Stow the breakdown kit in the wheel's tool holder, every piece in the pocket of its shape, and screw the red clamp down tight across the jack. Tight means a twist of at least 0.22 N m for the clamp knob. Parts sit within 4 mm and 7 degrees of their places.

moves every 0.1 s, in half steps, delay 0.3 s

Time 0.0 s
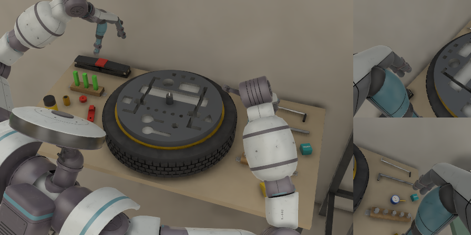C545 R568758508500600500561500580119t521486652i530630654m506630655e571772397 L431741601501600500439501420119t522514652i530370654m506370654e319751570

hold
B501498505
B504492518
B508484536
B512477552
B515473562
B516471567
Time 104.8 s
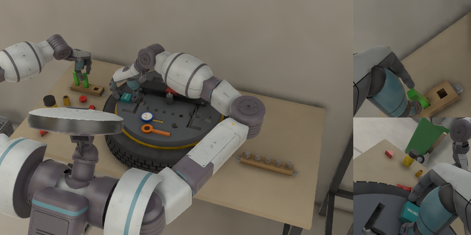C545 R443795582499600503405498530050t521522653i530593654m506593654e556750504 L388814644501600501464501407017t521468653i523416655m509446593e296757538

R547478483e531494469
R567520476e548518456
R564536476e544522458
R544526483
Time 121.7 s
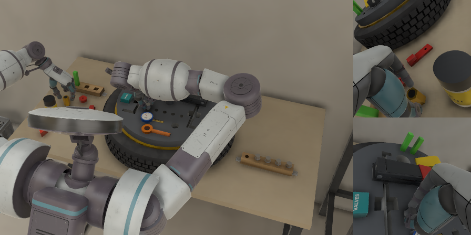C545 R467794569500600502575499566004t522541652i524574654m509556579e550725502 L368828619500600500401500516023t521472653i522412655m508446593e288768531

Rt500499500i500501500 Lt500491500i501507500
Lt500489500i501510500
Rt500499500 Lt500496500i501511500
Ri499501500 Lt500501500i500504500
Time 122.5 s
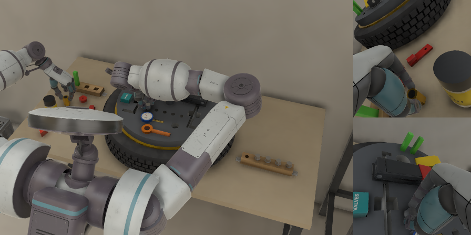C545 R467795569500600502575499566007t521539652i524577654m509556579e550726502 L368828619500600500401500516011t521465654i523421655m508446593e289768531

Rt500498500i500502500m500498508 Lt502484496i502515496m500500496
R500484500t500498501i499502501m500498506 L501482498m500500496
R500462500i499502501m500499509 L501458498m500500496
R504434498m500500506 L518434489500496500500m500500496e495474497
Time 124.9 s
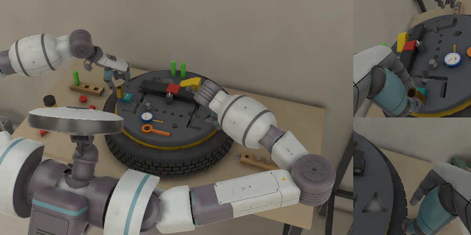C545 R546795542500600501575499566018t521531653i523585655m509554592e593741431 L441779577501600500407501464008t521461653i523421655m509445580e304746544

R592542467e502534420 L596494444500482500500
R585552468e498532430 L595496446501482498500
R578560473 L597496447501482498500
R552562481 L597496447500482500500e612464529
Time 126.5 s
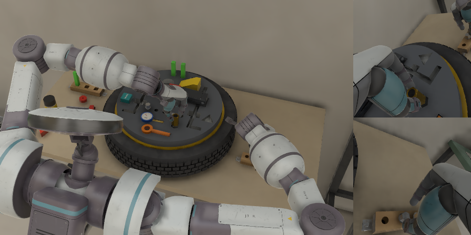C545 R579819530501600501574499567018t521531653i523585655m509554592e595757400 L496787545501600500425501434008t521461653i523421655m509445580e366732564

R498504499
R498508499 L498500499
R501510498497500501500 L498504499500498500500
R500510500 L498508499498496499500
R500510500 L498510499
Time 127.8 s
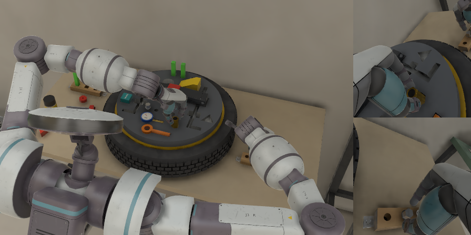C545 R579824529500600500574500567018t521531653i523585655m509554592e595757401 L496791544501600500427500432008t521461653i523421655m509445580e366733565

R500508500 L500508500
L500506500
hold
hold
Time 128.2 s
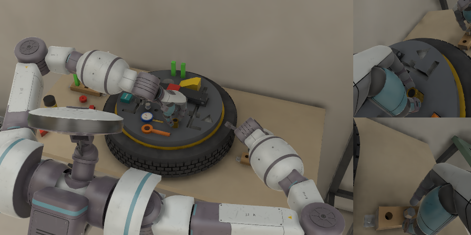C545 R579826530500600500574500567018t521531653i523585655m509554592e595757401 L496793545501600500427500432008t521461653i523421655m509445580e366735565

Rt500504500i500496500 Lt501490497i501511497
Rt500507500i501492500 Lt500498499i500503499
Rt500510500i501489500 Lt500501500i500499500
Rt500511500i501493500
Rt500504500i501493500 Lt501500500i500499500
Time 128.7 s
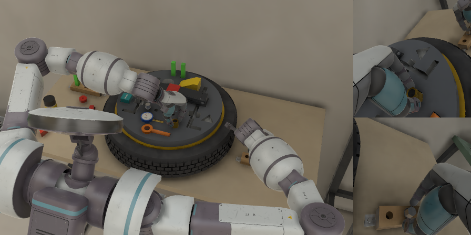C545 R579827529500600500574500567015t521533653i523583655m509554592e595757401 L496794545501600500427501432008t521462653i523421655m509445580e366735565

Rt500500499i500495499 Li500499500
Rt501506497i502489496m500500498 Lt500503500i499496500
Rt502514495i503485494m500499496 Lt500507500i499493500m500501505
Rt502517495i503484494 Lt500507500i499495500m500501508
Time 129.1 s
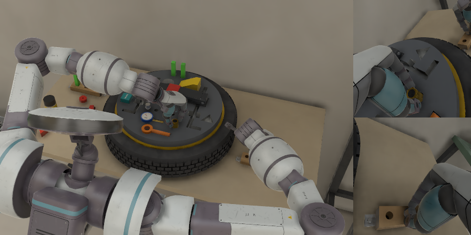C545 R579826529500600500574500567004t521540654i524576656m509554592e595757401 L496794545501600500427500432011t521464653i523419655m509445580e366735565

R500500500m500500496 Lt500504500i500499500m500501509
R500492500m500500496 L498494499t500501500i500501500m500500507
R500472500m500500496 L500474500m500499505
R500446500m500500496 L499448502m500500503e492470493
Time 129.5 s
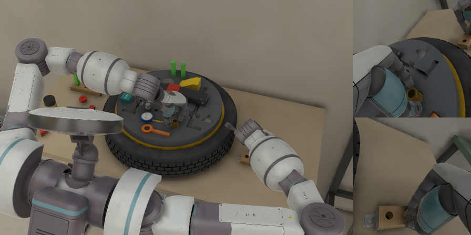C545 R579827530500600500574500567003t521540653i525573655m509553589e595757401 L496794545501600500427500432020t521470653i522413655m509446585e366735565

R497418501 L493424505m500499502e486454488
R486404504t503516495m500500496 L479422516500498500500t500497500i500502500m500500502e470462488
R457408515e502470529 L452452540500494500500t501496499i501504499m500500501e442482488
R430428527e503466552 L428494562500492500500t500499500i500501500m500500501e415512491
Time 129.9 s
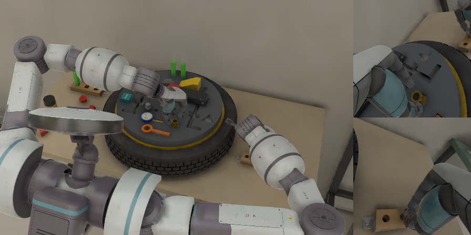C545 R579820529500600500574500567003t521540653i525573655m509554584e595757401 L496787545501600500427500432020t521470653i522414655m509446592e365732565

R413438536m500501498e502462570 L416514574500490500500t500499500i500502500e409526490
R406446536e499462578 L416518572498490499500t500494499i500506499m500500498e408524484
R407448535e496458585 L419514569500492500500t500501500i499500500m500500499
R406448532m500502499e493458586 L420512567502492501500t500501500i500499500m500500501
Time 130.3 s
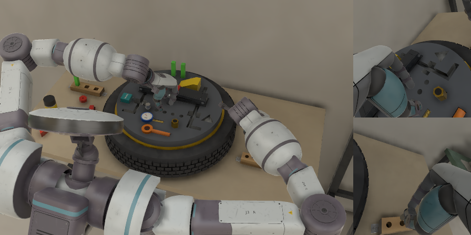C545 R569802533500600500574500567003t521540653i525573655m509553580e595752406 L485779554501600500430501429016t522468653i523416655m509446593e354728562

R405448534e488452585 L419512569501490503500m500500501
R405454534e481450590 L418514571500490500500
R403460537e477452593 L418516571500492500500i500499500
R400464538e473458597 L418514568500492500500
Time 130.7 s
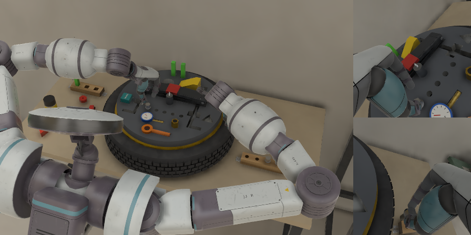C545 R550791540500600500574500567004t521540653i525573655m509555579e594744423 L468782569501600500434501424015t521467653i523417655m509446593e336733558

R399476537e467460599 L418514568500490500500
R397482536e459460601 L419514569500490500500
R396486538e452460601 L419514569502490501500
R395488539e448464599 L419514569502492501500
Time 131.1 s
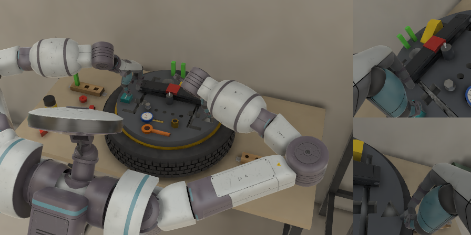C545 R529783547500600500574500567004t521540653i525573655m509556578e590734442 L451785583501600500439500420016t521468653i523416655m509446593e320738552

R394490537e442468598 L419514569500492500500
R396488538e437470595 L419514569500492500500
R396488538e432472592 L419514569502490501500
R396492538e429476589 L419514569502490501500
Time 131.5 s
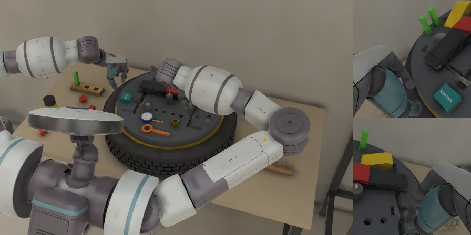C545 R507780555500600500574500567004t521540653i525573655m509556578e580726463 L434788598501600500445501417016t521468653i523416655m509446593e308743546

R400506535500498500500e429486584 L419516569500490500500
R416520531t504516496i502485495e436496572 L419514569500490500500
R448538519e462510547 L419514569502492501500
R479544509e486520524 L420514567502492501500
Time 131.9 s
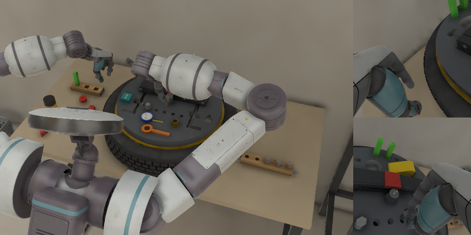C545 R485778563500600499574500567004t521540653i525573655m509556578e566720483 L417791613501600500450500413016t521468653i523416655m509446593e300746540

R497530501e501514507 L420514567502490501500
L422514568502490501500
L419512569502492501500
L419518566502492501500
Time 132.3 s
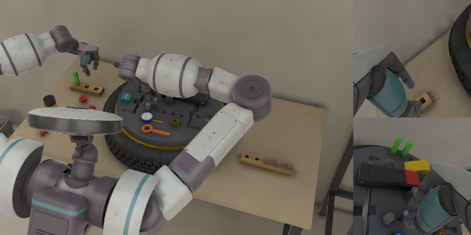C545 R475786566501600499574500567004t522540653i524574655m509556578e557721494 L399794628501600500456500410016t521468653i523416655m509446593e295749536

L425532563500490500500
L440544553500492500500
L463550532502496501500
L486544513e498506499
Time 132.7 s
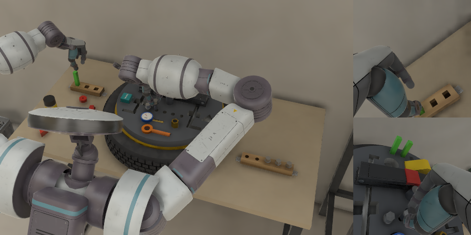C545 R475786566500600500574500568004t522540653i524574655m509556578e557721494 L383797642501600500462500408016t521468653i523416655m509446593e293751535

L497528501
hold
hold
hold
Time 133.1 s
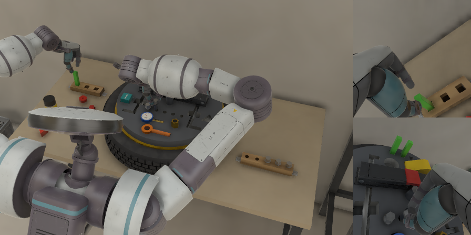C545 R475786566500600500574500568004t522540653i524574655m509556578e557722494 L376807648501600500464500407016t521468653i523416655m509446593e293754535

R500502500 L500502500
R502506501498502499500 L500506500
R503510502496504500500 L498510499
R502510501 L498512499
R500510500 L500512500
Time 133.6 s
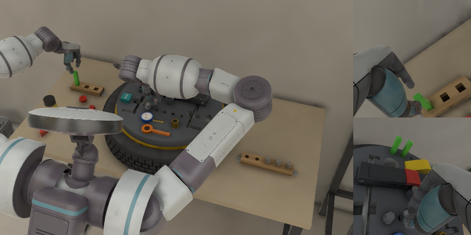C545 R476786566500600500574500568004t522540653i524574655m509556578e557722494 L376807648501600501464501407016t521468653i523416655m509446593e292754535

R500512500 L502510501
R500512500 L500510500
R500512500 L500512500
R500510500 L500512500
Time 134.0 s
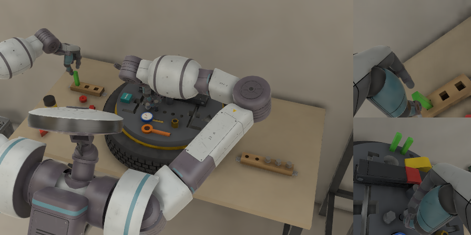C545 R476788566500600498575501566004t522540653i524574655m509556578e557723495 L376810648501600500464501407016t521468653i523416655m509446593e292755535

R500510500 L500512500
R500512500 L500512500
R500512500 L500512500
R500512500 L500510500
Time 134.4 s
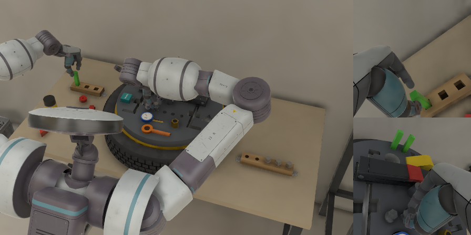C545 R476791566500600498575501566004t522540653i524574655m509556578e557724496 L376812648501600501464501407016t521468653i523416655m509446593e292756535

R500512500
R501510498
hold
hold
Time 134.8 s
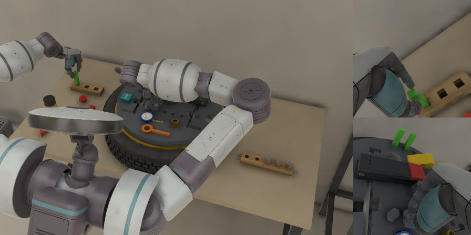C545 R476793567500600498575501566004t522540653i524574655m509556578e557726496 L376814648501600500464501407016t521468653i523416655m509446593e292757535

R500502500
hold
Rt501510497i501490497 Lt500498500i500502500
Rt500502499i500498499 Lt500496500i500504500
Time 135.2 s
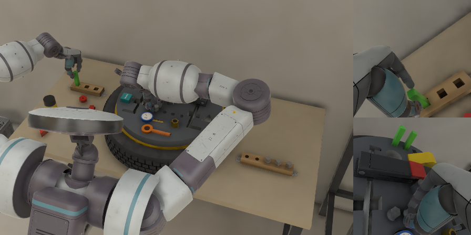C545 R476794566500600498575501566004t522540653i524574655m509556578e557726496 L376814648501600501464501407016t521468653i523416655m509446593e292757535

Rt500499500i500501500
Lt500497500i500504500
Rt500499500i500501500 Lt500497500i501504500
Li501504500
Rt501496500i500503500 Lt500497500i501504500
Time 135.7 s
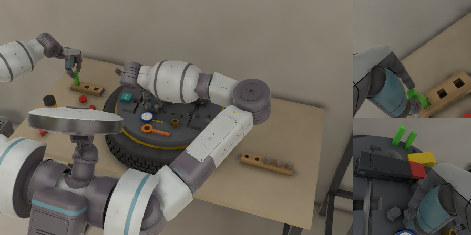C545 R476795566500600498575501566006t522539653i524575655m509556578e557726496 L376814648501600501464501407011t522464653i523420655m509446593e292757535

Rt500494500i499508500m500498504 Lt500497500i500504500
Ri499506500m500499504 Lt500497500i500504500
Rt499498500m500499510 Lt500499500i500501500
Rm500499509 Lt500494498i501507498m500500498
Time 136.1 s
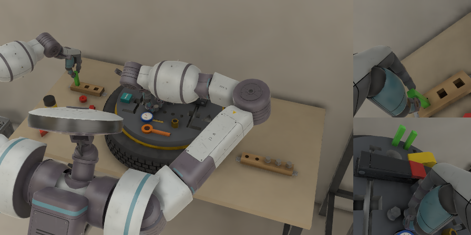C545 R476795566500600498575501566010t522536653i524577655m509556579e557726496 L376814648501600501464501407006t522461653i524424655m509446593e292757535

Rm500500507 Lt501487496i502512495m500501496
R500494500t500501500m500499504 L500494500t501485495i502515494
R500474500m500500503e497478494 L500474500t502485496m500500496
R502446501 L500448500i502514496m500500496
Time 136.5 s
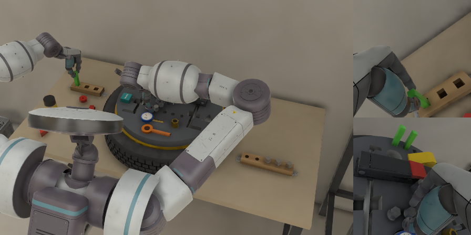C545 R476795566500600498575501566015t522533653i523582655m509554589e557726496 L376814648501600501464501407004t521460653i524426655m509446592e292757535

R504418498 L503418499m500500496e503474502
R518416492t500498500i500502500 L514406496m500500496e507466504
R552452481 L544414491500498500500
R586496470500500500500 L573436484m500500496
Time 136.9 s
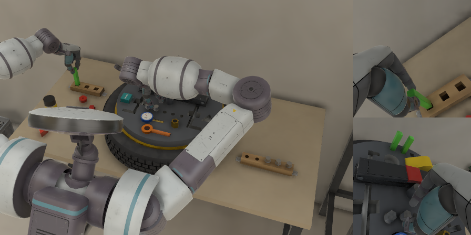C545 R476787566500600498575501566014t522534653i523582655m509554592e557723495 L376807648501600501464501407002t521459653i524426654m509446586e292756535

R604522467e575528421 L595452483
R605526465e572526414 L602458482m500499497
R600524462e569530410 L601460479
R599522464e562532411 L600458478e554468535
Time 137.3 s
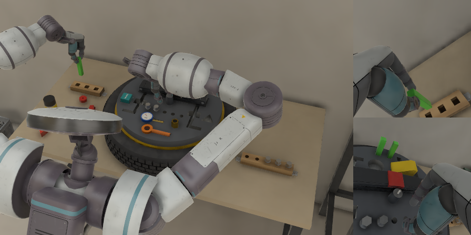C545 R488779562500600498575501566017t522532653i523584655m509554593e564720486 L386791646501600501465501406002t521459653i524426655m509446582e296750537

R599524464e560536407 L600458478500498500500m500499498e555466536
R601524463503500499500e553536403 L601458479
R601526463e547536400 L600462478
R601524463e544540398 L599460480
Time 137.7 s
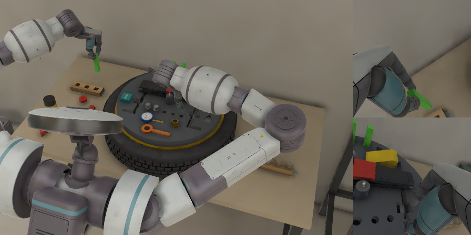C545 R510785555500600498575501566017t522532653i523584655m509554593e578726467 L407782641501600501465501406003t521459653i524426655m509445580e306745545

R600526465e538544400 L599458480
R600528465e529540404 L600458481
R598532466500500500500e526538402 L601462479500498500500
R598532466 L601458479
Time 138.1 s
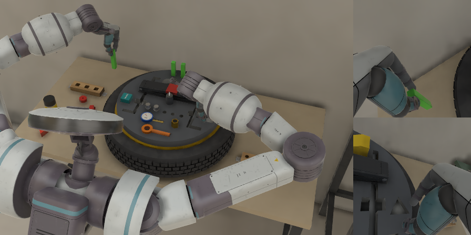C545 R531790547500600499575500566017t522532653i523584655m509554593e588734447 L428774637501600501466501406003t521459653i524426655m509444578e319738552

R598536466 L600458478
R598536466 L599460480e581472519
R598536466503500499500 L599462480e588464515
R596536465 L600460478e588464511
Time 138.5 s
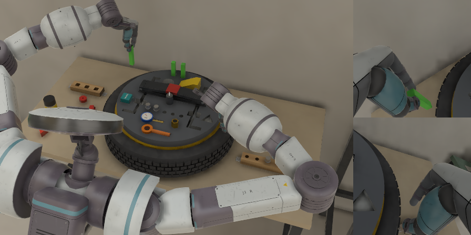C545 R552796540500600499575500567017t522532653i523584655m509554593e594743427 L450765632501600500467501406003t521459653i524426655m509444578e335732558

R597536463 L600458478e592466508
R593538465 L599460480502498501500
R586548470 L600460481
R571558476 L601460479e596476497
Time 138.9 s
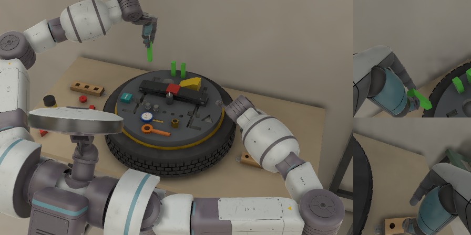C545 R572804533501600500575500567017t522532653i523584655m509554593e595751409 L471757628501600500467500406003t521459653i524426655m509444578e353725561

R541558484 L601460479501500498500e596474493
R515548494503498499500 L600468478e596474488
R501528498 L596488481501498498500e592486488
L588518483e580504493
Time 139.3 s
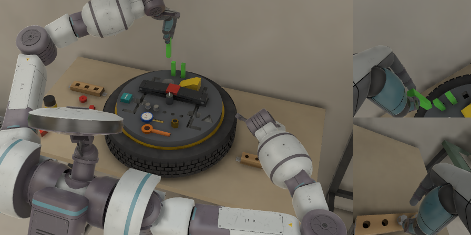C545 R589815527500600500575500566017t522532653i523584655m509554593e594757396 L492748623500600500468500405003t521459653i524426655m509444578e373720561

L566558485e554524503
L542590491e526536510
L518604496e503544515
L505596498e493546517
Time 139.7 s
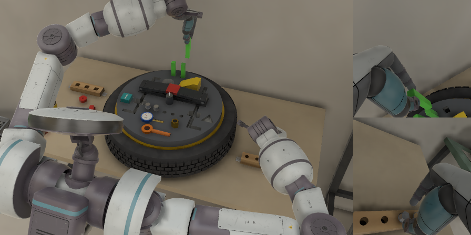C545 R590820526501600501574499567017t522532653i523584655m509554593e594758394 L511748619501600500469500405003t521459653i524426655m509444578e392717559

L500578500e490536513
L500552500
L501524498
hold
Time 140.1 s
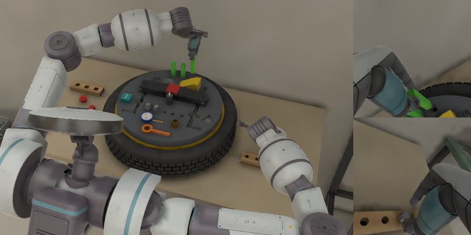C545 R589820527501600501574499567017t522532653i523584655m509554593e594758394 L515769618501600501469501405003t521459653i524426655m509444578e395726561

Lt503485496
hold
R500502500 L500500500500498500500
R500506500 L500504500500496500500
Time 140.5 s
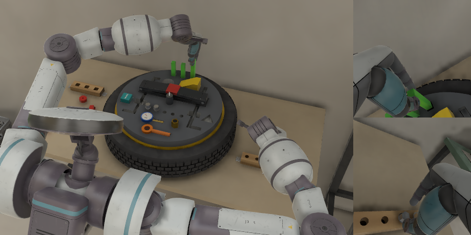C545 R590819526501600501574499567017t522532653i523584655m509554593e594758394 L515774618501600501469501405003t521459653i524426655m509444578e394729563

R500510500499502502500 L500508500500494500500
R500512500 L498512499
R498512499 L500512500
R498512499 L500510500
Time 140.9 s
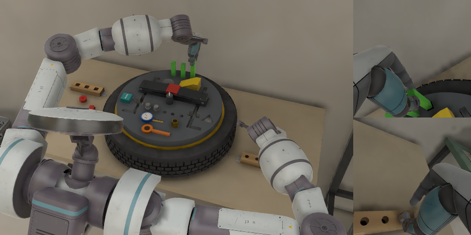C545 R589820526501600501574499567017t522532653i523584655m509554593e594758394 L515774618501600501470501404003t521459653i524426655m509444578e394729563

R500512500 L500508500
R500512500 L500510500
R500510500 L500510500
R500510500 L500510500
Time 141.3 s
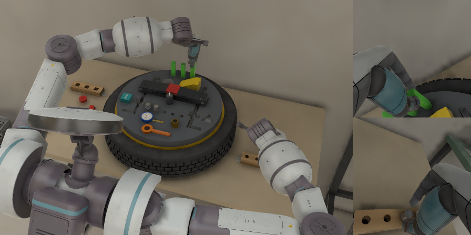C545 R589823526500600500575500566017t522532653i523584655m509554593e594758395 L515776618501600501472501404003t521459653i524426655m509444578e394730563

R500512500 L500510500
R500512500 L500512500
R500510500 L500510500
L500510500
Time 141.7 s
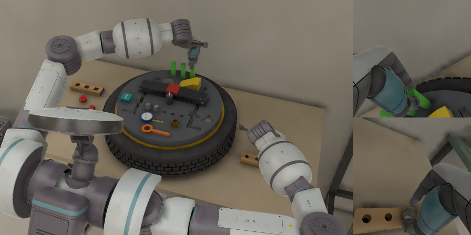C545 R589825526500600500575500567017t522532653i523584655m509554593e594759395 L515779618501600501472501404003t521459653i524426655m509444578e394731563

L498510499
L498512499
L500510500
hold
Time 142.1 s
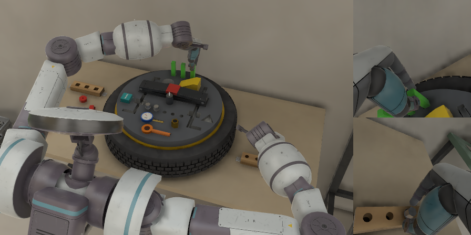C545 R589827526500600500575500567017t522532653i523584655m509554593e594759395 L515781618501600501472501404003t521459653i524426655m509444578e394732563

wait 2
Lt502491497i501510497
Lt500498499i500502499
Lt500501500i500499500
hold
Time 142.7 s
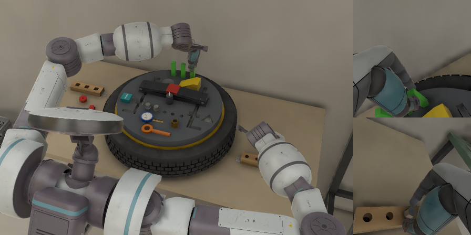C545 R589827526500600500575500567017t522532653i523584655m509554593e594759395 L515782618501600501472501404003t521459653i524426655m509444578e394733564

Lt500501500i500499500
hold
Lt500504500i499497500
Lt500505500i499495500m500501505
Lt500504500
Lm500501510
L500494500t501500500
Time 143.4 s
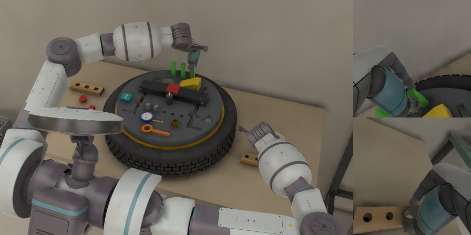C545 R589827526500600500575500567017t522532653i523584655m509554593e594759395 L515782618501600501472501404007t521462653i524423655m509444578e394733564

L500474500m500499505e500484496
L500450500m500500503e500468491
R501500498 L497422501m500500503
L486422497m499500503
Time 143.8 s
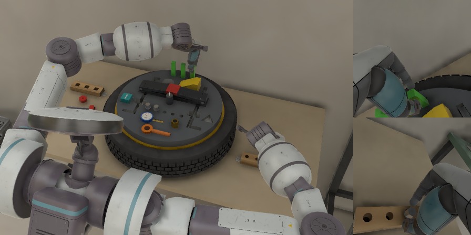C545 R589827526500600500575500567017t522532653i523584655m509554593e594759395 L515782618501600501472501404013t521466653i523419655m509446588e394733564

L452472491m499500503
L427524491e421504510
L427542495m500500501
L449530496
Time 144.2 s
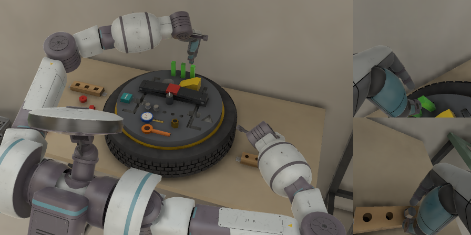C545 R589827526500600501575500567017t522532653i523584655m509554593e594759395 L514768618501600501472501404012t522465653i523419655m509446591e394726562

L480516495
L498506496
hold
hold
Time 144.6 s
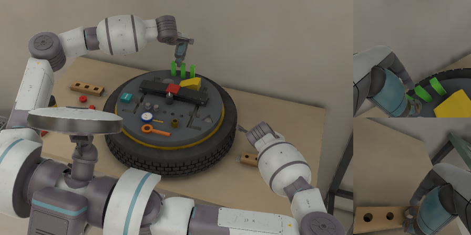C545 R589827527500600500575500567017t522532653i523584655m509554593e594759395 L501774617502600501472502404012t522465653i523419655m508446593e379728564

hold
hold
Lt500503501i500496501m500500502
Lt499514503i500483503m499499516
